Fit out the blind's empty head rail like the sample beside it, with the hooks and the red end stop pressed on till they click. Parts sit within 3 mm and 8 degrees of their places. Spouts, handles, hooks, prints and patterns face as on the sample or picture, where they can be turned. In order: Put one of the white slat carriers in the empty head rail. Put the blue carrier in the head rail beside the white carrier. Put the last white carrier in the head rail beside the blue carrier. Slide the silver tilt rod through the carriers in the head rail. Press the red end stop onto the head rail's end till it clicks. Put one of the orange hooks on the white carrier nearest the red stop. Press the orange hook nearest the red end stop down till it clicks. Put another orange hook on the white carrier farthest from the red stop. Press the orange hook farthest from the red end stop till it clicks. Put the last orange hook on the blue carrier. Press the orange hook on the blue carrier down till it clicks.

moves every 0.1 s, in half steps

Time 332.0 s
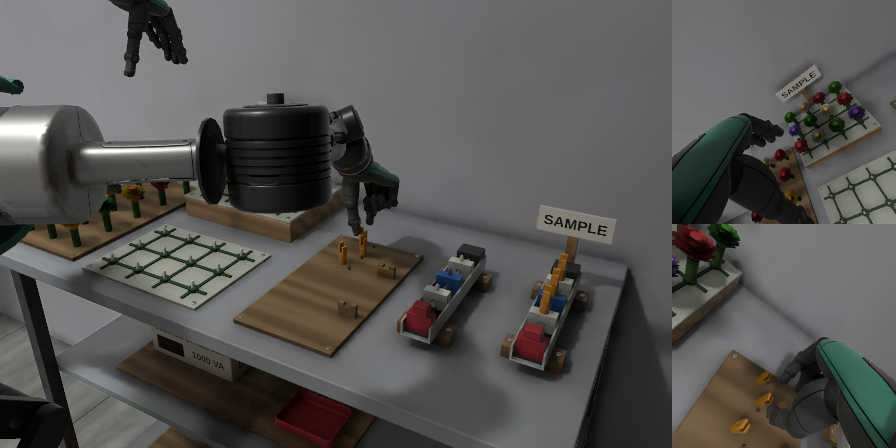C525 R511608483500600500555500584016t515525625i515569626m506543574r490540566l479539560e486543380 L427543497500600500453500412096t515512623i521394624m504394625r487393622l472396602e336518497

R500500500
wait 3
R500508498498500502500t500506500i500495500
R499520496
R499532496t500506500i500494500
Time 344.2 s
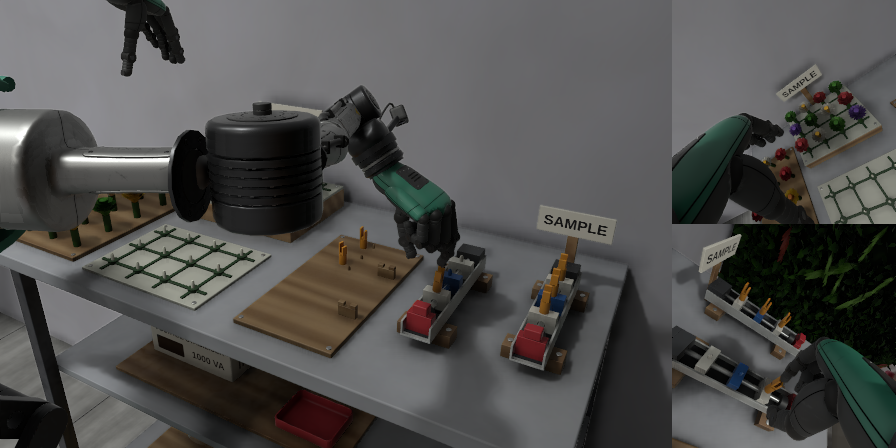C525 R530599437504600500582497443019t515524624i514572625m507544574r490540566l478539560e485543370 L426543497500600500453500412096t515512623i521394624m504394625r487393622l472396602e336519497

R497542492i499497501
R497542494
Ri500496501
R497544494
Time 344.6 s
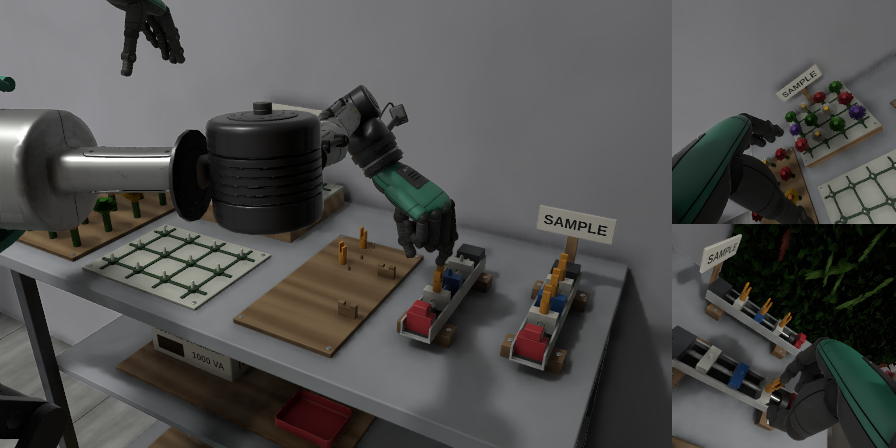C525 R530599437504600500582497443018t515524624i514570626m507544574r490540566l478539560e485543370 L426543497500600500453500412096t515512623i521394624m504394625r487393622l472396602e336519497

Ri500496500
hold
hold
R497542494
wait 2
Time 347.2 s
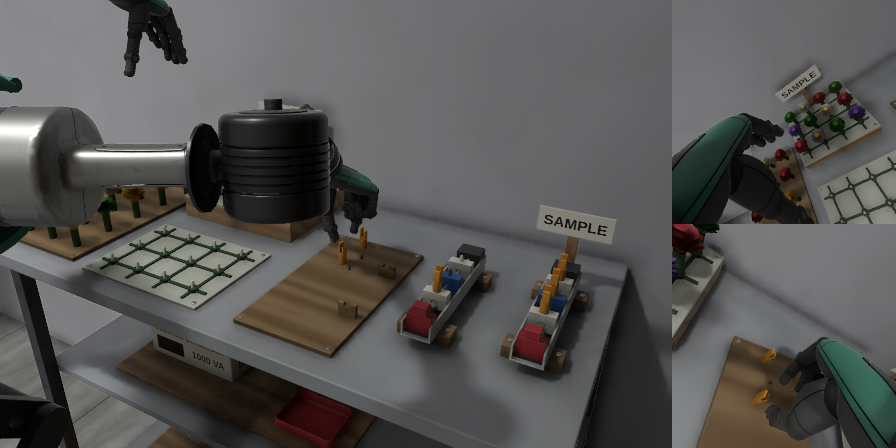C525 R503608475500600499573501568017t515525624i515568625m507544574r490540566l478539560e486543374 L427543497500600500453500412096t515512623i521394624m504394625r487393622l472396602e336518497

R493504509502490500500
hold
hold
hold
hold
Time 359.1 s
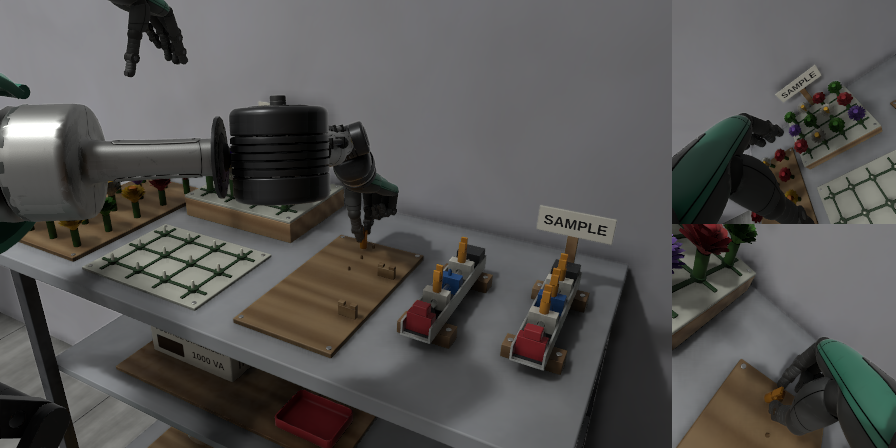C525 R512616490499600500548500588006t515531624i516561625m506544574r490540566l478539560e486545388 L427543497500600500453500412096t515512623i521394624m504394625r487393622l472396602e336518497

Rt500503500i500495500
R500494500t500504500i500495500
Rt500504500i500495500
Rt500504500i501495500
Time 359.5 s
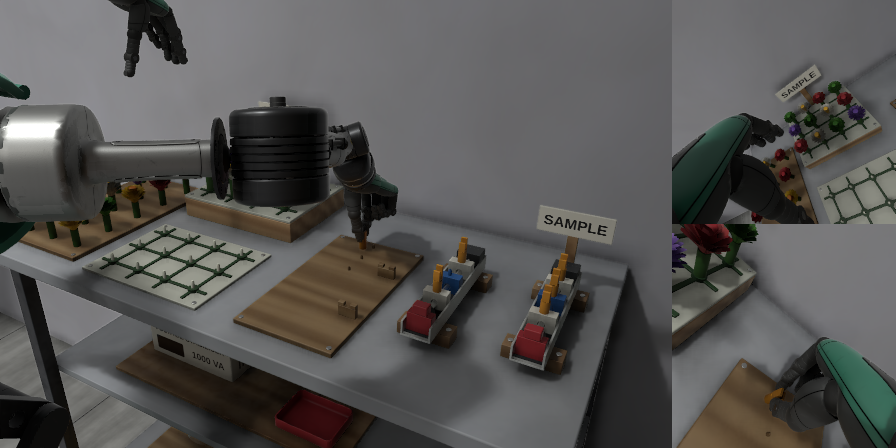C525 R512616490499600500548500588001t515534624i516556626m506544574r490540566l478539560e486546388 L427543497500600500453500412096t515512623i521394624m504394625r487393622l472396602e336518497

R500498500t500502499i501496498
R502490500500502500500t501508497i502491496m500500498r500500498l501501498
R503480495500506500500t501513495i502487494m500500497r500500497
R512468484502518500500t502514495m500500497l501501497
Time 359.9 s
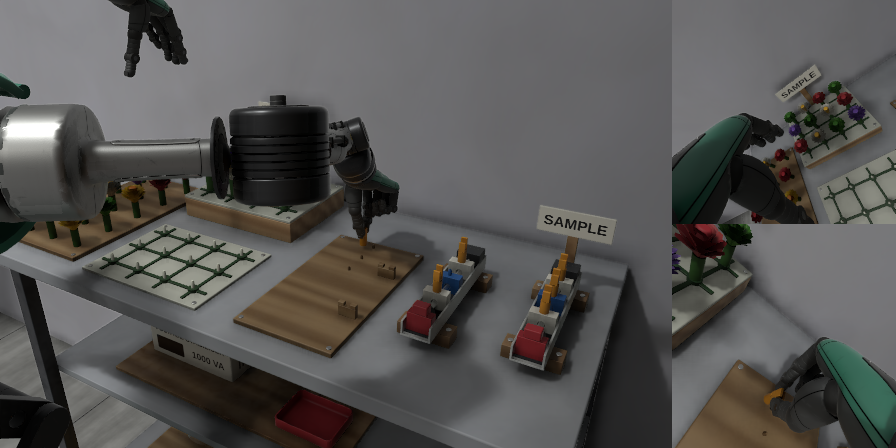C525 R512613490499600500551500586000t515535624i516554625m506544572r490540564l479540558e486545388 L427543497500600500453500412096t515512623i521394624m504394625r487393622l472396602e336518497

R519464469502532500500m500500497r500500497
R532466448500550500500m500500497r500500497l500500498
R539472437498562502500m500500497l500500498
R545476430498570500500m500500497r500500497l500500498
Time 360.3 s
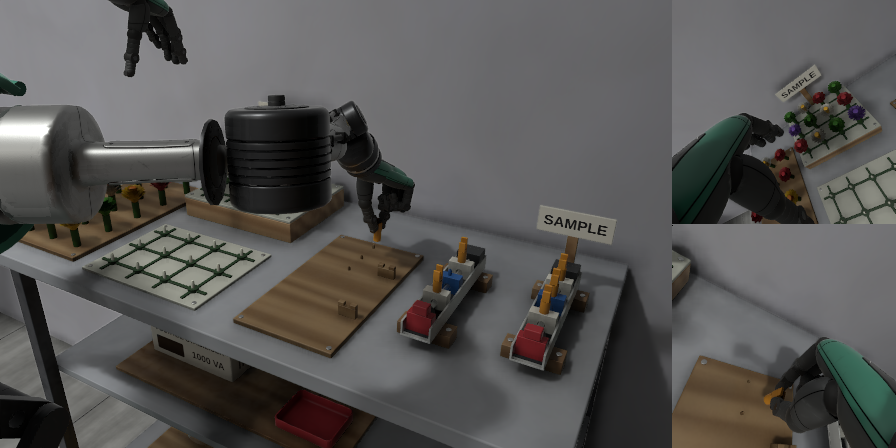C525 R519607479499600500578501562000t515535624i516554625m506544568r490540561l479540555e486544381 L427543497500600500453500412096t515512623i521394624m504394625r487393622l472396602e336518497

R547476428498572500500e500490478
R547476426500574500500m500500497r500501497l500501498e499488484
R547476426500574500500
R547474428498574500500
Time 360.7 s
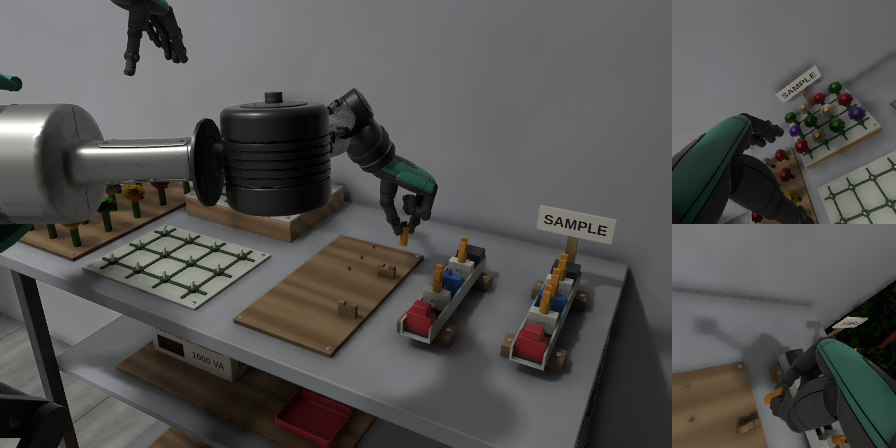C525 R529602464499600501599500516000t515535624i516554625m506544565r490541558l478541553e486542377 L427543497500600500453500412096t515512623i521394624m504394625r487393622l472396602e336518497

R547478426498574500500m500500497r500501498l500501498
R547476428498574500500
R545478430498572500500
R539484439498562500500m500501499r499501499
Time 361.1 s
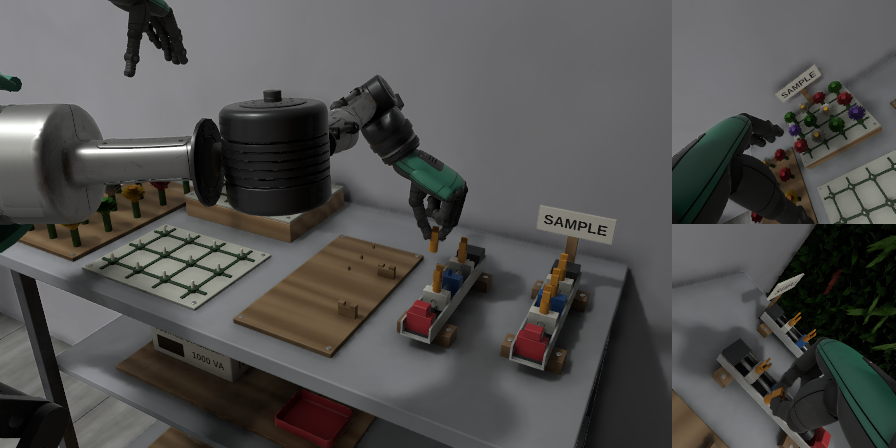C525 R538598450499600501594501466000t515535624i516554625m506544563r490542556l478542551e486541377 L427543497500600500453500412096t515512623i521394624m504394625r487393622l472396602e336518497

R531494451498550500500
R519506469498530500500e500494510
R510516484498514500500
R503514495
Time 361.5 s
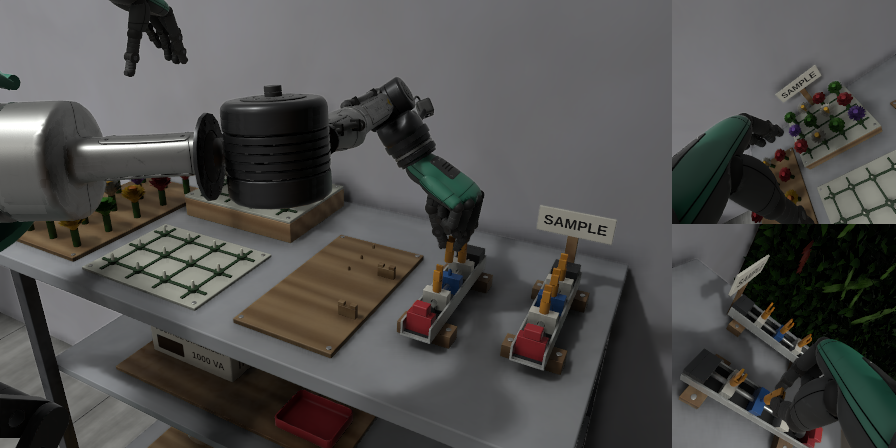C525 R541599444499600500586501449000t515535624i516554625m506545562r489542556l478542551e486541379 L427543497500600500453500412096t515512623i521394624m504394625r487393622l472396602e336518497

R500508498498502500500
hold
R498498500500500500500
hold
hold
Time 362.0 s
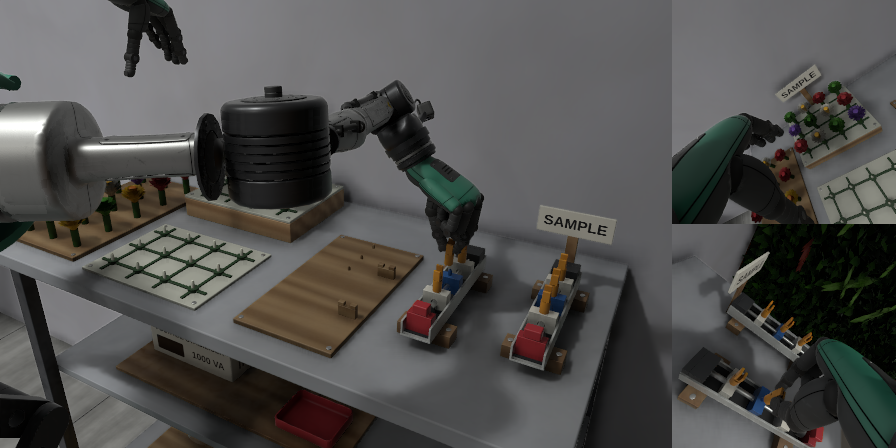C525 R541600444499600500586501449000t515535624i516554625m506545562r489542556l478542551e486541379 L427543497500600500453500412096t515512623i521394624m504394625r487393622l472396602e336518497

hold
R502504502497510496500
R502506502493520495500
R500508502493516495500
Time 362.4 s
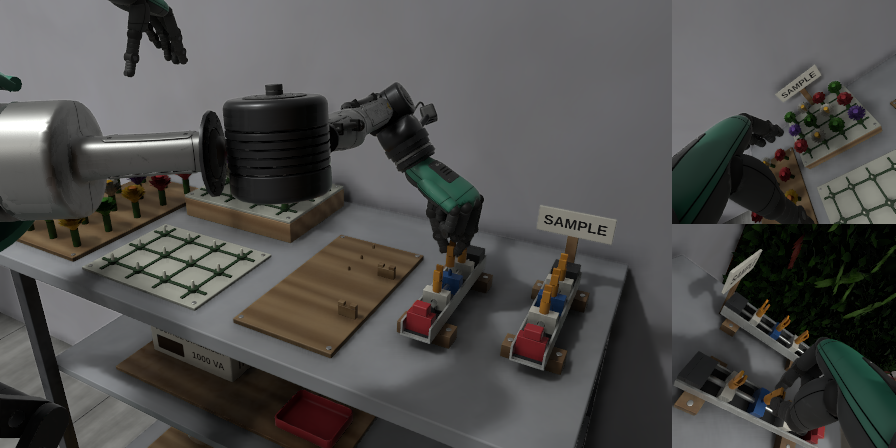C525 R541600444501600497581497442000t515535624i516554625m506545562r489542556l478542551e486541382 L427543497500600500453500412096t515512623i521394624m504394625r487393622l472396602e336518497

R500506500
R500510498
R500514498
R500516500
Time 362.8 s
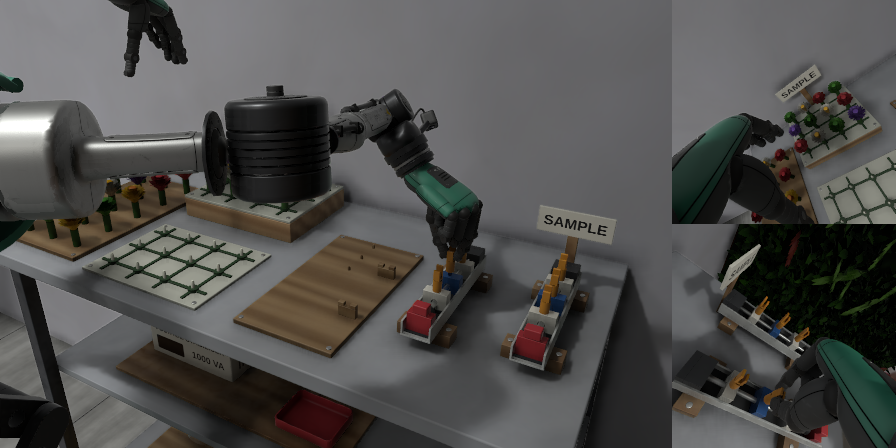C525 R542603444502600496581496441000t515535624i516554625m506545562r489542556l478542551e486542384 L427543497500600500453500412096t515512623i521394624m504394625r487393622l472396602e336518497

R500514500
R498508500
hold
hold
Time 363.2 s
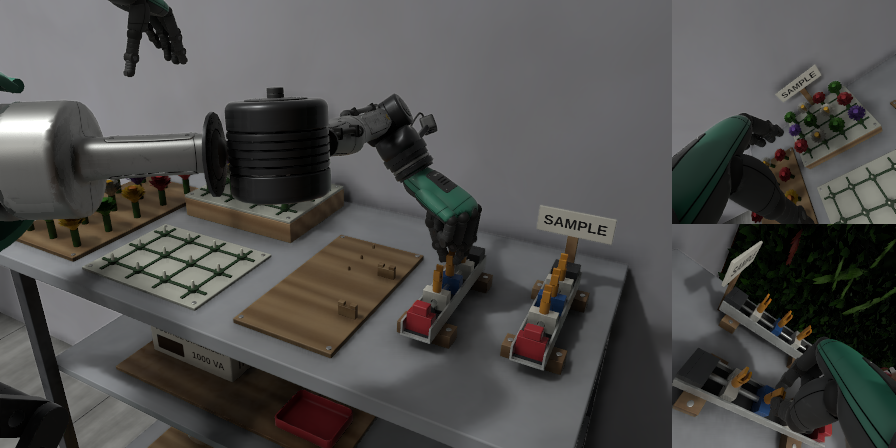C525 R541604444502600496581496441000t515535623i516554625m506545562r489542556l478542551e486543384 L427543497500600500453500412096t515512623i521394624m504394625r487393622l472396602e336518497

R500502500
hold
Rt501506498i501494498
R500504500t500499500i500499500
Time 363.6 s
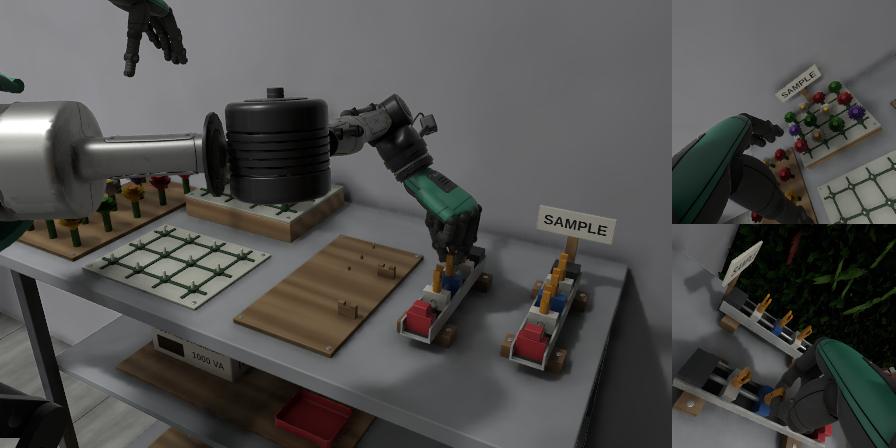C525 R541604444502600496581496441000t515535623i516555625m506545562r489542556l478542551e486543384 L427543497500600500453500412096t515512623i521394624m504394625r487393622l472396602e336518497

Ri500501500
R500500500t500499500i500502500
R500494500t500498500i500502500
R500486500t500497500i499503500
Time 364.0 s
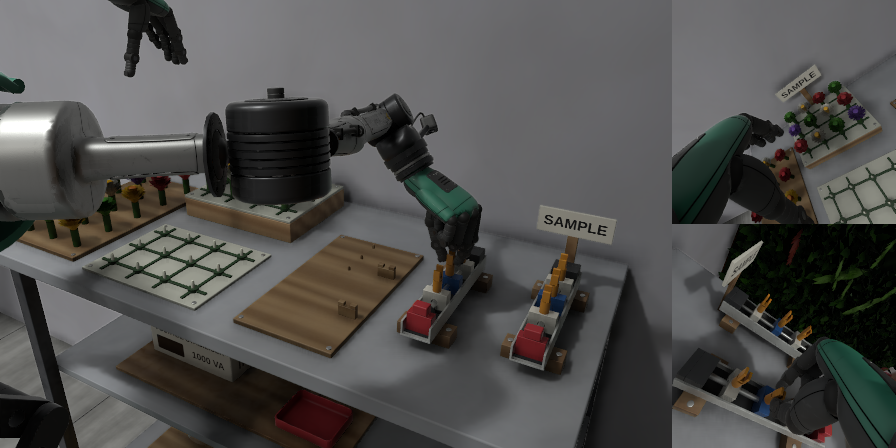C525 R542604444502600496581496441004t515533624i516557625m506545562r489542556l478542551e486543384 L427543497500600500453500412096t515512623i521394624m504394625r487393622l472396602e336518497

R498476500t500491500i499511500m500499504r500500503l501498502
R496462503502500500500i499511500r500499504l500499503
R491462506502500502500t500495501m500499507r500498507l501498506
R484478513505502503500m500500504l500500504
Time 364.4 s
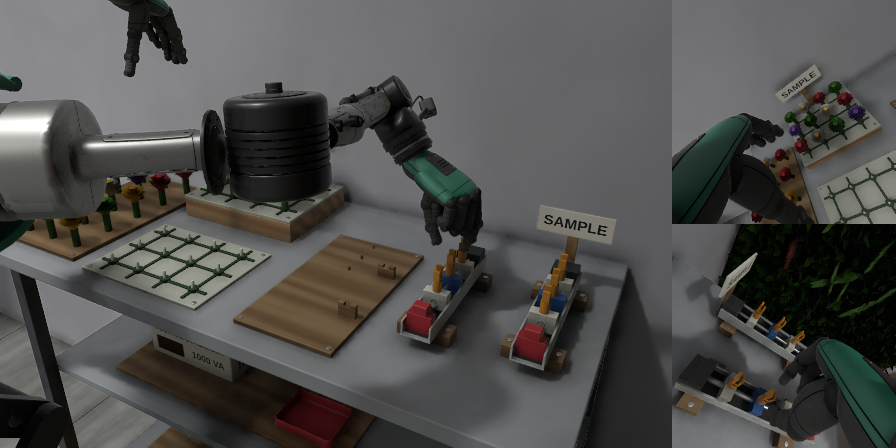C525 R540597445501600497581498441016t515525624i515568625m506544568r490541562l478540556e486541383 L427543497500600500453500412096t515512623i521394624m504394625r487393622l472396602e336518497

R480494517505502503500r500500504l500500502
R482500517505500503500m500500502r500500502l500500502
R487500510m500500502r500500502
R493500505m500500502
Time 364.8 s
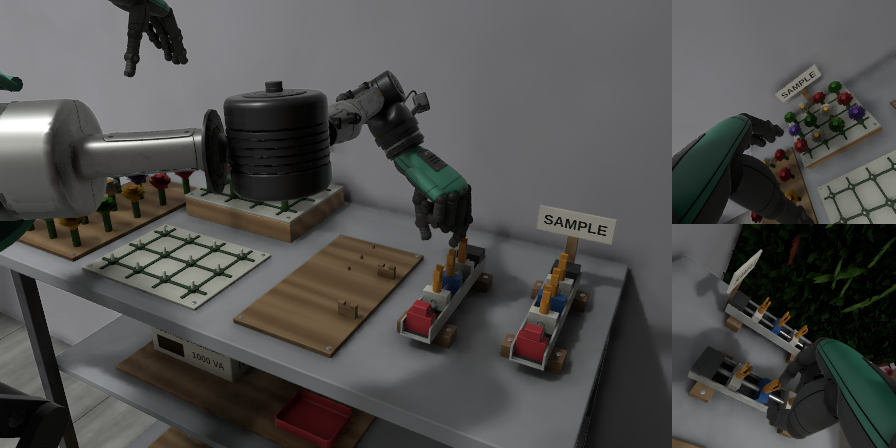C525 R537597448499600500581500441016t515525625i515569625m506544571r490541565l478540558e486541384 L427543497500600500453500412096t515512623i521394624m504394625r487393622l472396602e336518497

Rm500500502r500500502l501500501
Rm500500502
Rm500500502
Rm500500502l500499501
R500502500
R500508498
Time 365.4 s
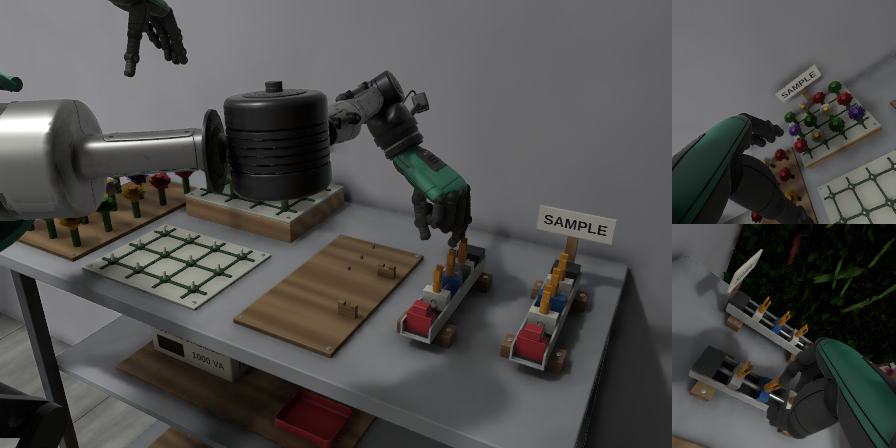C525 R537598448499600500581501441016t515525625i515569625m507544573r490541566l478539560e486541384 L427543497500600500453500412096t515512623i521394624m504394625r487393622l472396602e336518497

R500512498
R499516496
R499520494i500501500
R499528492
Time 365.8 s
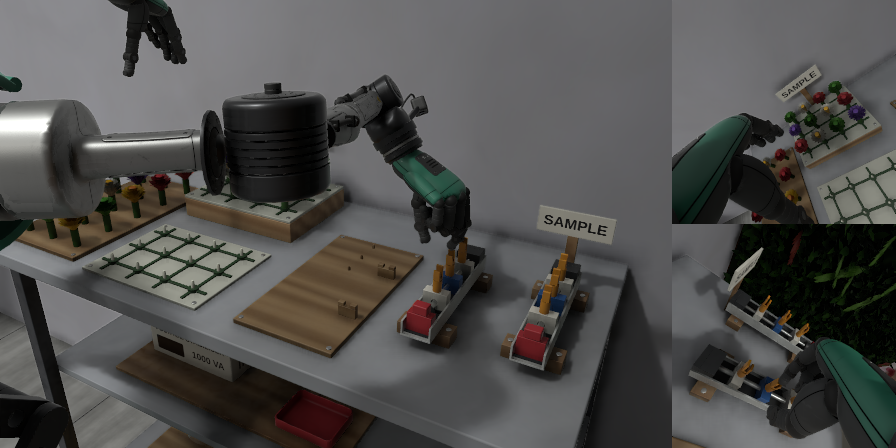C525 R537599448500600500581500441016t515525625i515567625m507544574r490541566l478539560e486542384 L427543497500600500453500412096t515512623i521394624m504394625r487393622l472396602e336518497

R499532492i499502501
R499538492
R499538494499500506500i498503502
Ri498504502
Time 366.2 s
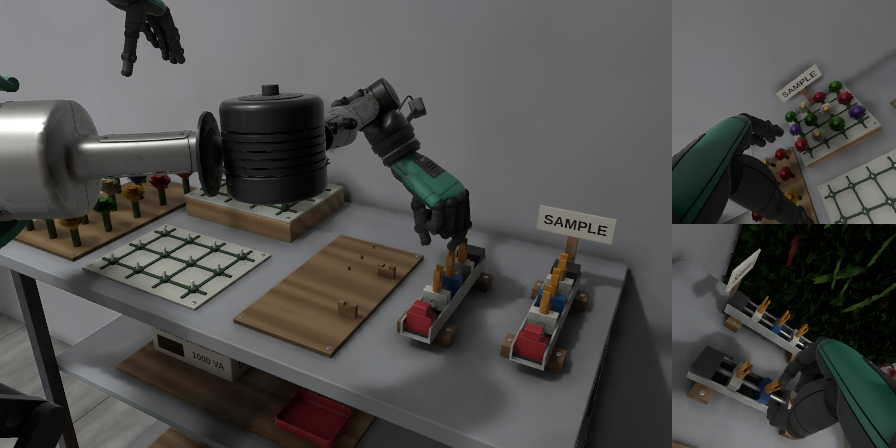C525 R537599447502600501581498441015t515525625i516566624m507544574r490541566l478539560e486542383 L426543497500600500453500412096t515512623i521394624m504394625r487393622l472396602e336518497

Ri498505502
hold
Ri498506503
R499532494e500496500
R500522498i498507503e501496504
R502512502
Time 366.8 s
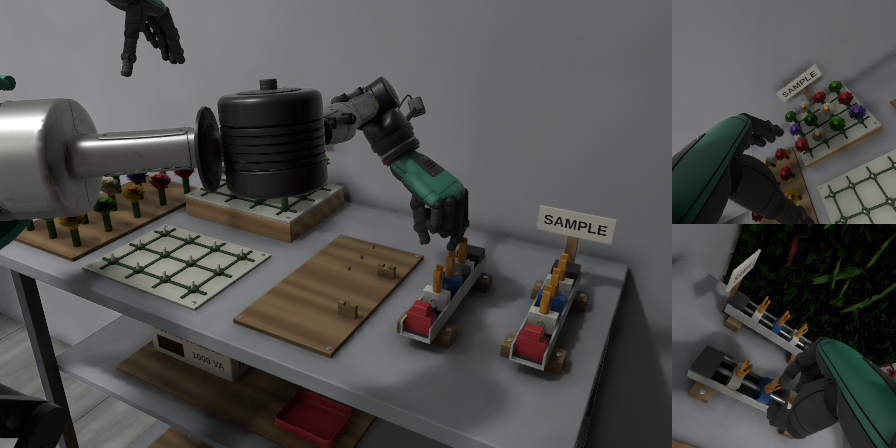C525 R537599448502600500581499441016t515525625i515568626m507544574r490541566l478539560e486541383 L426543497500600500453500412096t515512623i521394624m504394625r487393622l472396602e336518497

R503500504i499506501
R504492501i499505500
R502484498
R500468498i500501499
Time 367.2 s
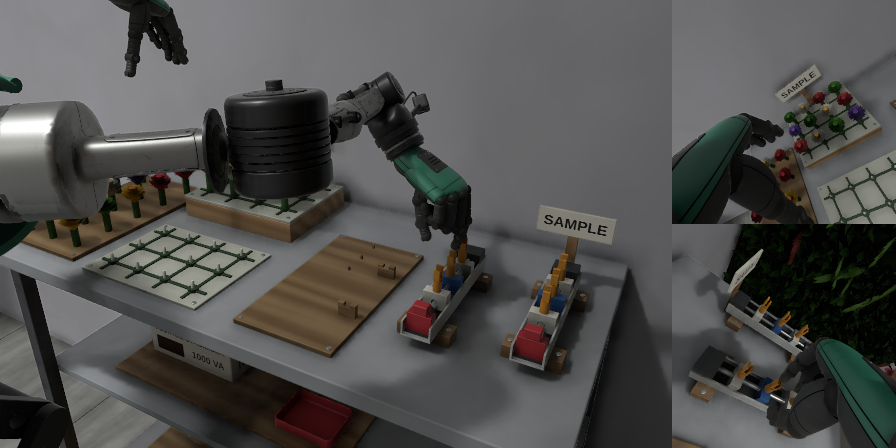C525 R537597448499600500581501441019t515525625i514573627m507544574r490541566l478539560e486541384 L428543497499600500453500412096t515512623i521394624m504394625r487393622l472396602e336519497

R498450500i501497499
R497436496i501496499
R494428489
R486436478
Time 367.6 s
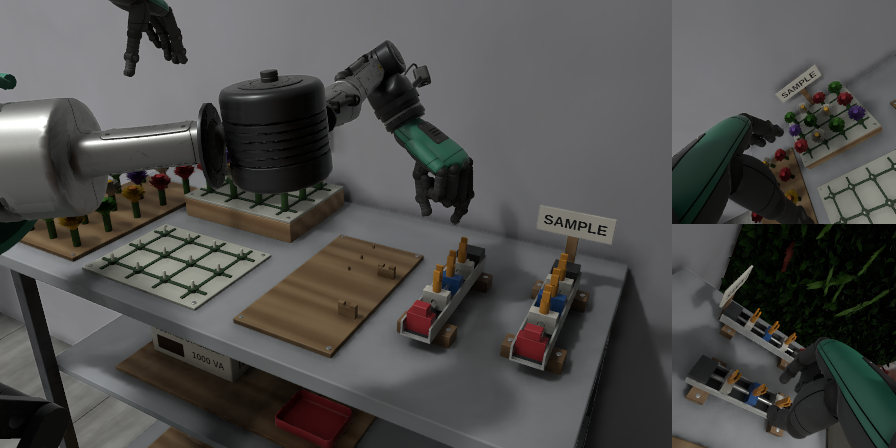C525 R537585447499600500581501441017t515525625i515570626m507544574r490541566l478539560e486538382 L427543497500600500453500412096t515512623i521394624m504394625r487393622l472396602e336518497

R478452465
R476472461
R481484469
R489494482
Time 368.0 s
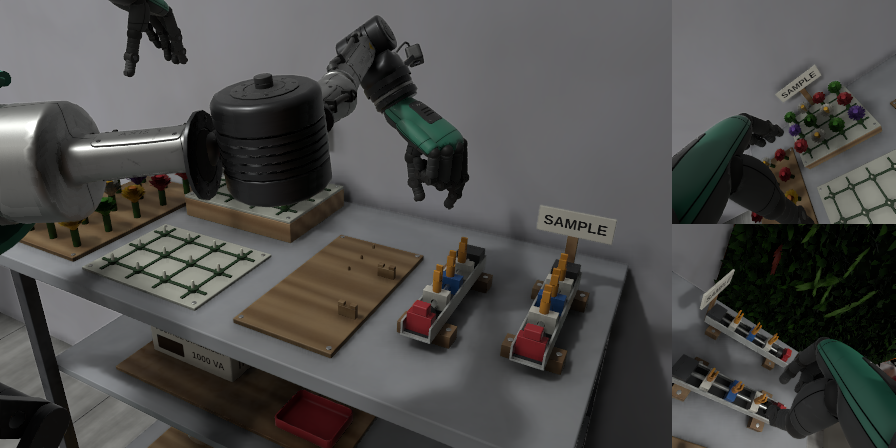C525 R532578441499600500581501441017t515525625i515569626m507544574r490541566l478539560e485538375 L427543497500600500453500412096t515512623i521394624m504394625r487393622l472396602e336518497

hold
hold
hold
hold
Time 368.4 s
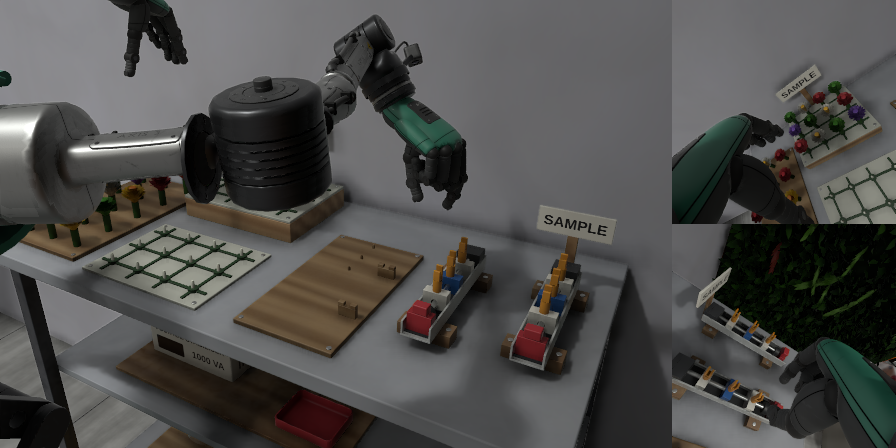C525 R532578440499600500581501441017t515525625i515569626m507544574r490541566l478539560e485538374 L427543497500600500453500412096t515512623i521394624m504394625r487393622l472396602e336518497

hold
hold
hold
hold
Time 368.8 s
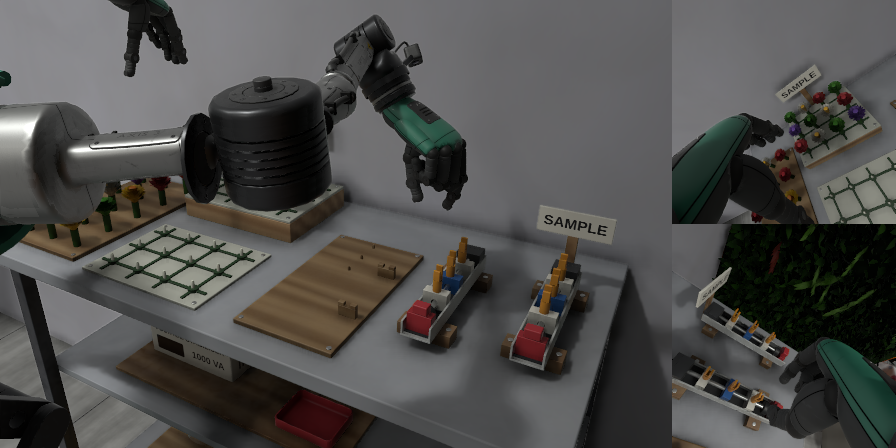C525 R532578440499600500581501441017t515525625i515569626m507544574r490541566l478539560e485538374 L427543497500600500453500412096t515512623i521394624m504394625r487393622l472396602e336518497

hold
hold
hold
hold
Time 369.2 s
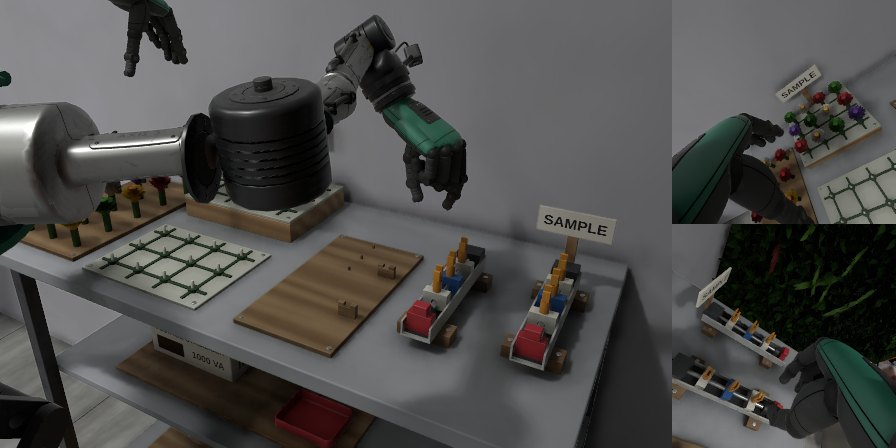C525 R532578440499600500581501441017t515525625i515569626m507544574r490541566l478539560e485538374 L427543497500600500453500412096t515512623i521394624m504394625r487393622l472396602e336518497

done
